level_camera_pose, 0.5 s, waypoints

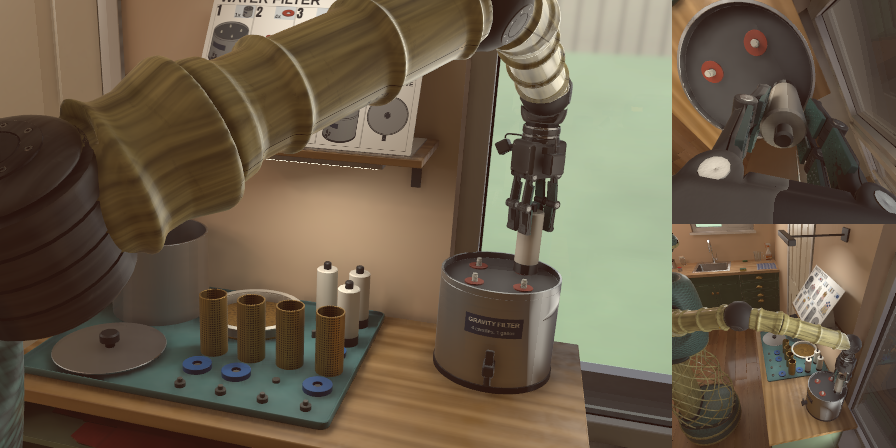R 363 356 1206, 0 100 -1, 88 0 47, 41. Base. Camera 631, 1 30 96, 100 -3 0
R591589552500600499588500547041 B500500500

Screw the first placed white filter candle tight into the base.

R591589552500600500592500539031
